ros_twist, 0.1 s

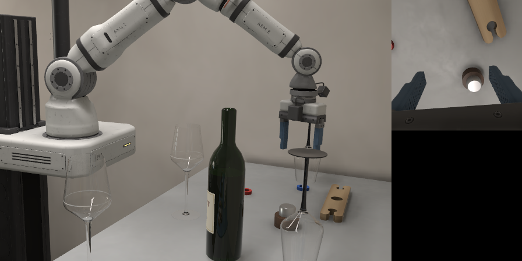R 684 102 977, -1 0 -100, 91 -42 0, 86. Base. Camera 802 -1058 1241, -32 93 -19, 94 33 2

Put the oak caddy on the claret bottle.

twist: {linear: {x: 0.151, y: 0.146, z: -0.105}, angular: {x: 0.03, y: -0.01, z: 0.62}}
gripper: {position: 0.086}
cmd_vel: {linear: {x: 0.000, y: 0.000}, angular: {z: 0.00}}
